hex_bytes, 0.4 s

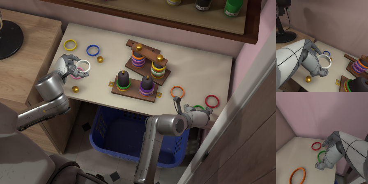R 270 1233 557, 9 72 69, 98 3 -17, 46, tips 12 8 134, 16 93 135, 7 47 80, -11 44 71. L -204 1152 696, 61 72 33, 49 -2 -87, 37, tips 12 -12 134, 16 -84 135, 7 -47 75, -11 -45 66. Base. Camera 1287, 2 89 45, 100 -2 0

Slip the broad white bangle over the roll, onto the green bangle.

73D8918AB7478048C58FB800800800800800800800800800800800800BB4A7A9315E77F2A1BC94800800800800800800800800800800800800800800800
